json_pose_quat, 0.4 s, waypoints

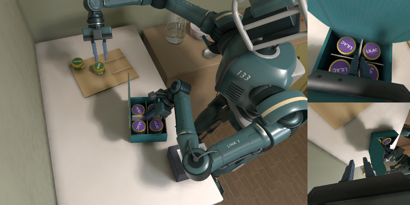R 566 -250 232, 5 58 -81, -100 7 0, 26. L 417 -48 56, 57 -11 -82, -19 -98 -1, 8. Base. Camera 589 530 961, -19 -56 -80, -96 27 4
{"right": {"position": [0.566, -0.250, 0.232], "rotation": [0.225, -0.648, 0.697, 0.207], "gripper": 0.026}, "left": {"position": [0.417, -0.048, 0.056], "rotation": [0.027, 0.948, -0.094, 0.302], "gripper": 0.008}, "base": [0.000, 0.000, 0.000]}

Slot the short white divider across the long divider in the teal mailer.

{"right": {"position": [0.565, -0.250, 0.232], "rotation": [0.224, -0.643, 0.701, 0.211]}, "left": {"position": [0.423, -0.050, 0.070], "gripper": 0.009}}
